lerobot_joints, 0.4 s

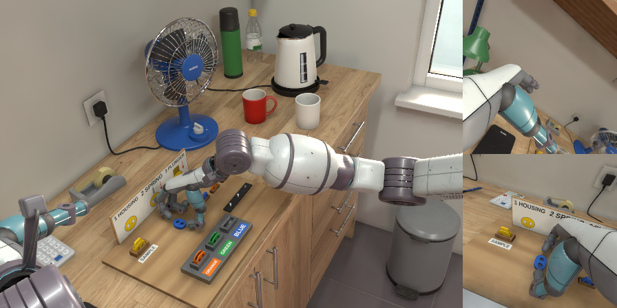R joints 64 30 -31 91 37 -71 43, 870 -175 20, 6 34 -94, 99 -13 2, 27, tips 24 25 134, 25 91 135, 9 54 93. L joints 75 34 -5 104 60 -76 73, 815 241 456, 31 -87 -37, -94 -34 1, 119, tips 21 13 152, 30 -130 154, 6 -130 154. Torso joints 478. Camera 357 549 873, 35 -72 -60, -92 -38 -8
{"right_j1.pos": 64.0, "right_j2.pos": 30.3, "right_j3.pos": -30.9, "right_j4.pos": 91.1, "right_j5.pos": 36.6, "right_j6.pos": -70.7, "right_j7.pos": 43.1, "right_grip.pos": 23, "right_thumb_x.pos": 23.9, "right_thumb_y.pos": 25.1, "right_thumb_z.pos": 133.5, "right_index_x.pos": 24.5, "right_index_y.pos": 91.4, "right_index_z.pos": 135.1, "right_middle_x.pos": 8.8, "right_middle_y.pos": 54.1, "right_middle_z.pos": 92.7, "left_j1.pos": 74.8, "left_j2.pos": 34.1, "left_j3.pos": -5.2, "left_j4.pos": 104.4, "left_j5.pos": 60.3, "left_j6.pos": -76.5, "left_j7.pos": 73.1, "left_grip.pos": 100, "left_thumb_x.pos": 21.4, "left_thumb_y.pos": 13.5, "left_thumb_z.pos": 151.9, "left_index_x.pos": 29.9, "left_index_y.pos": -129.6, "left_index_z.pos": 153.6, "left_middle_x.pos": 5.8, "left_middle_y.pos": -130.1, "left_middle_z.pos": 154.5, "t1.pos": 478.4}

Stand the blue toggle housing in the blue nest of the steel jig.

{"right_j1.pos": 63.5, "right_j2.pos": 30.3, "right_j3.pos": -31.0, "right_j4.pos": 90.8, "right_j5.pos": 36.4, "right_j6.pos": -69.8, "right_j7.pos": 43.1, "right_grip.pos": 23, "right_thumb_x.pos": 23.9, "right_thumb_y.pos": 24.9, "right_thumb_z.pos": 133.5, "right_index_x.pos": 24.8, "right_index_y.pos": 90.9, "right_index_z.pos": 134.8, "right_middle_x.pos": 8.8, "right_middle_y.pos": 54.1, "right_middle_z.pos": 92.8, "left_j1.pos": 74.8, "left_j2.pos": 34.1, "left_j3.pos": -5.2, "left_j4.pos": 104.4, "left_j5.pos": 60.3, "left_j6.pos": -76.4, "left_j7.pos": 73.1, "left_grip.pos": 100, "left_thumb_x.pos": 21.3, "left_thumb_y.pos": 13.5, "left_thumb_z.pos": 151.9, "left_index_x.pos": 29.9, "left_index_y.pos": -129.5, "left_index_z.pos": 153.6, "left_middle_x.pos": 5.8, "left_middle_y.pos": -130.1, "left_middle_z.pos": 154.5, "t1.pos": 478.5}
